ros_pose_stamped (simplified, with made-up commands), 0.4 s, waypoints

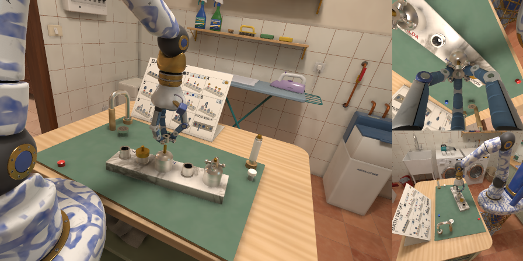R 426 -57 146, -1 0 -100, -36 93 0, 15, tips 0 -17 147, 18 10 147, -8 6 143. Base. Camera -48 -334 440, 84 33 -44, 42 -90 13
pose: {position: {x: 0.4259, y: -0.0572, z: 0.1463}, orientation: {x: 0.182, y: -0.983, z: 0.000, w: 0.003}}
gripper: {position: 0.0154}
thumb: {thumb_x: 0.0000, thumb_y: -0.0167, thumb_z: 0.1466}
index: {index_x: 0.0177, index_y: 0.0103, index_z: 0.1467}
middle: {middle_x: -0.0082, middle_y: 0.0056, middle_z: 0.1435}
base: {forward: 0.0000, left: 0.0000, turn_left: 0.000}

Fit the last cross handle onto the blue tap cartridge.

pose: {position: {x: 0.4252, y: -0.0577, z: 0.1143}, orientation: {x: 0.179, y: -0.984, z: 0.000, w: 0.001}}
gripper: {position: 0.0002}
thumb: {thumb_x: 0.0000, thumb_y: -0.0072, thumb_z: 0.1428}
index: {index_x: 0.0076, index_y: -0.0005, index_z: 0.1406}
middle: {middle_x: -0.0055, middle_y: 0.0050, middle_z: 0.1424}
